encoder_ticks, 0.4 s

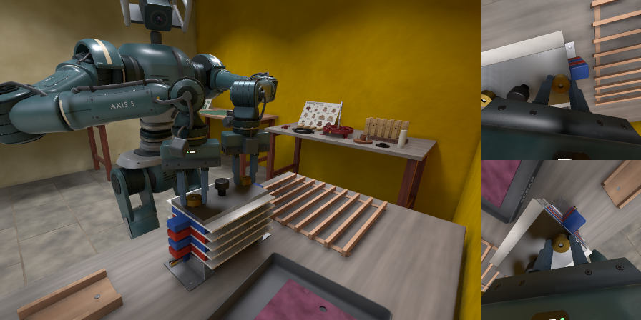R joints 68 47 -67 99 76 -98 87, 474 -231 175, -1 1 -100, -63 -78 0, 32. L joints 83 -3 -88 65 82 -90 -144, 488 -77 173, 0 0 -100, 53 85 0, 32. Torso joints 469. Base. Camera 828 -519 406, -59 74 -31, 78 63 2
2819,2579,1282,3174,2918,932,3043,32,2991,2013,1052,2784,2984,1028,409,32,469,0,0,2048

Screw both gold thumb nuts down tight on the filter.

2815,2573,1289,3168,2917,918,3160,23,2990,2013,1054,2782,2986,1032,281,23,469,0,0,2048
